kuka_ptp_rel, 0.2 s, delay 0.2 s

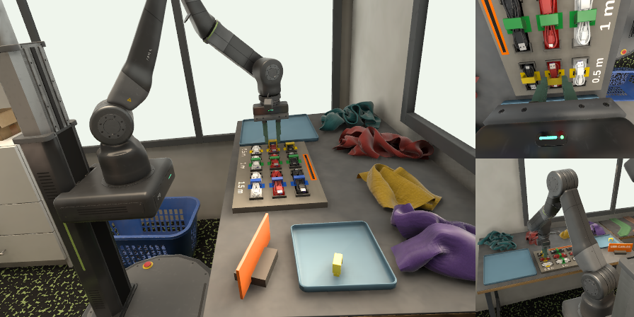R joints -22 41 91 0 48 111, 529 118 56, 0 0 -100, -100 -1 0, 28. Torso joints 422. Base. Camera 510 -841 433, -10 90 -41, 99 6 -11

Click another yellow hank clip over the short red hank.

PTP_REL {A1 -0.01, A2 0.57, A3 0.12, A4 0.00, A5 -0.70, A6 0.00}
GRIP(0.0)
